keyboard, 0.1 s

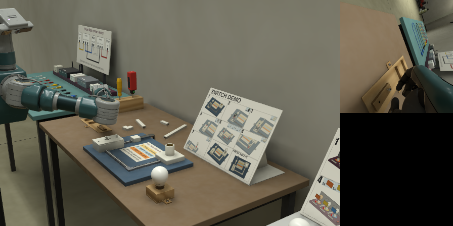R -356 656 1925, 29 90 32, -74 0 67, 7, tips 17 31 106, 18 63 108, 7 43 74, -10 40 66, -22 39 60. Base. Camera 688, 0 31 95, 100 1 0

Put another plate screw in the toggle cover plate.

> a3 f1 w7 k1
